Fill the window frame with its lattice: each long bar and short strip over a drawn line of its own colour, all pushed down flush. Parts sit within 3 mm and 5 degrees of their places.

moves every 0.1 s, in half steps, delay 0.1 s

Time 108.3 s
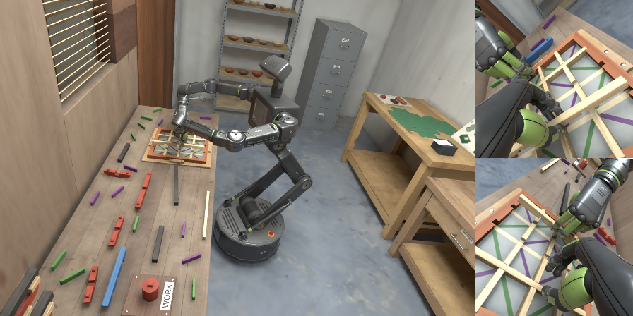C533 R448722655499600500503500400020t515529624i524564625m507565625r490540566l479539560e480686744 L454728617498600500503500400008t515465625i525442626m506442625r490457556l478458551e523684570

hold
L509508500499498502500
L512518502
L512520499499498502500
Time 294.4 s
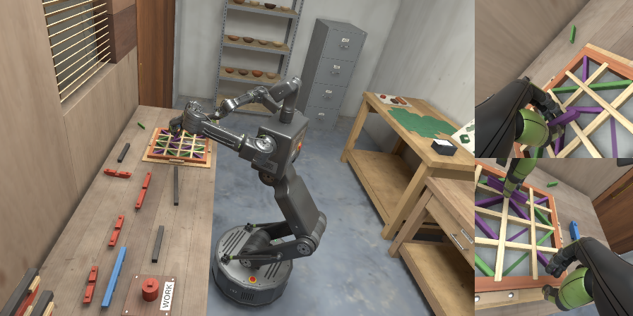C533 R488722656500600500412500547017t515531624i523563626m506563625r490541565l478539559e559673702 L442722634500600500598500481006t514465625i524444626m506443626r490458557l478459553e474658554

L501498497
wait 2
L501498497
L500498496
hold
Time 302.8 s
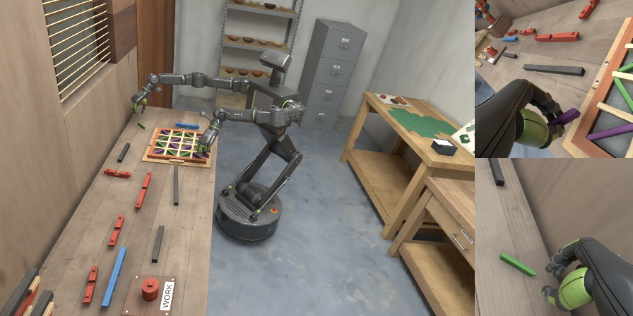C533 R374726695500600500428500430020t515529624i523565626m506564626r490541565l478539559e458679745 L485722593500600500551500586006t515465625i524444626m506443625r490458557l478459553e571658597

R509498486
R520500463
R528512448
R528526445
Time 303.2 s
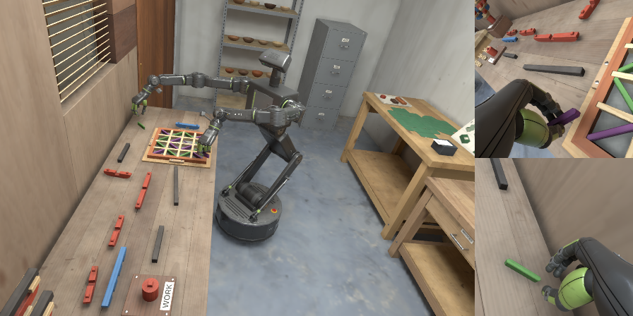C533 R377727688500600500428500430020t515529624i523565626m506564626r490541565l478539559e458680744 L485722593500600500551500586006t515465625i524444626m506443625r490458557l478459553e571658597

R522538459500498500500e500510479
R513546478e502514482 Lt500490497i499505499
R506542495e504524486
R506534500e502520490
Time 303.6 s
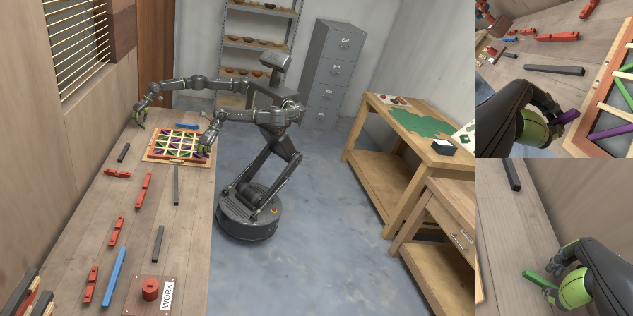C533 R379737682500600500429500430020t515529624i523565626m506564626r490541565l478539559e459683741 L485722593500600500551500586006t514465625i524444626m506443626r490458557l478459553e571658597

R506524500t500505500i500494500m500495500
R506510500
R504500499i500493499m500494499
Rt500504500i500493499m500494499
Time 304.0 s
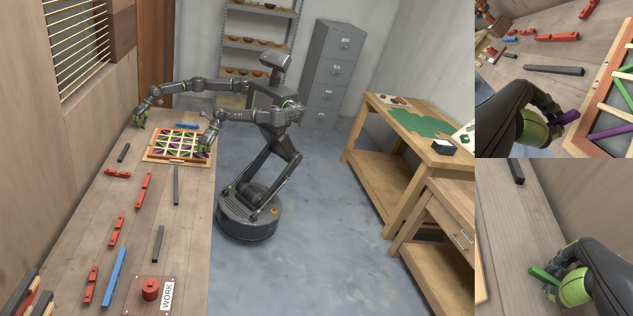C533 R379741682500600500429500430009t515534624i524558625m506558625r490541565l478539559e459685741 L485722593500600500551500586006t514465625i524444626m506443626r490458557l478459553e571658597

Rt500504500i500494500m500495500
Rt500499500i500501500m500498500
Rt501504498i499499499m500500499
R504496502t501508497i499497498m500498498r500500497l501500497 L496498517500502500500
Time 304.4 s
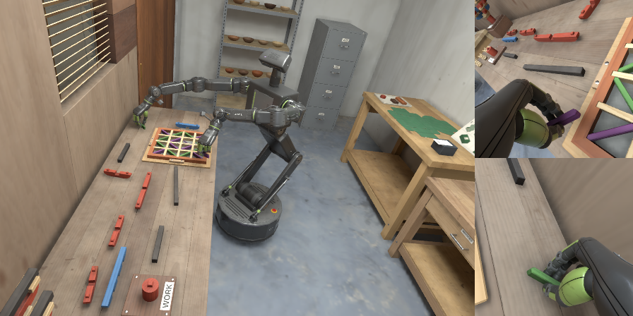C533 R379741682500600500429500430007t515534624i523556625m506557625r490541565l478539559e459685741 L485722593500600500551500586006t514465625i524444626m506443626r490458557l478459553e571658597

R504494502 L485498546497506500500
R503476500r500500497 L470500575496508498500
R503450500r500500497l500500498 L462500593495510497500
R513430496l500500498 L459500601495512497500e435500553
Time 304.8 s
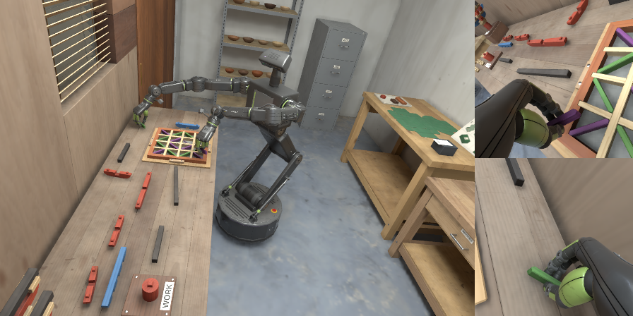C533 R379736682500600500429500430006t515535624i524556625m506557625r490541562l479539556e459683742 L479723607502600497556502583006t514465625i524444626m506443626r490458557l478459553e563658602

R533424492t500506499r500500497l500501498 L459500604493512498500t502490497e434498562
R560434483 L459500601493512498500e436504566
R588456472r500501498l500501498 L460502603494512500500e441518563
R599476467 L461504597494512500500e444546558
